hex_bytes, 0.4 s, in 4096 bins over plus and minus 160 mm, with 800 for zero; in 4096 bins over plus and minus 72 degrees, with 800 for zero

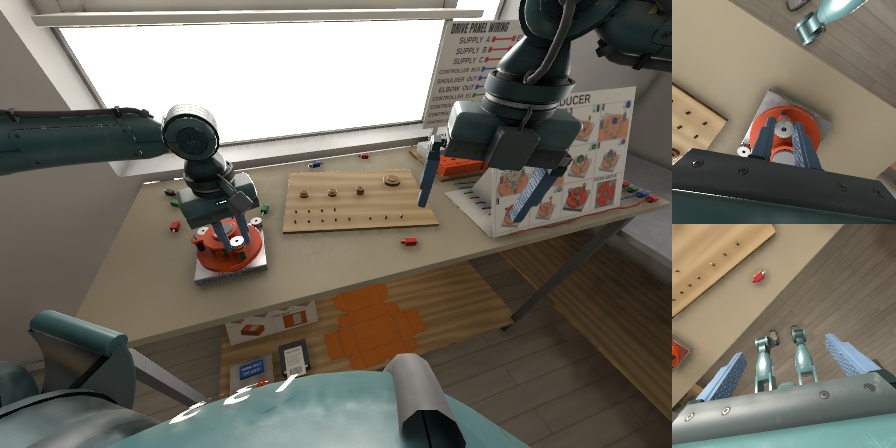R 181 205 260, 0 100 0, 97 0 -26, 110. L -190 340 320, 0 100 0, -85 0 -53, 24. Base. Camera 425, 0 68 73, 100 0 0

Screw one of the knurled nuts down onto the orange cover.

8008008008008008000008018008007FF7F7CFAD4D800800800
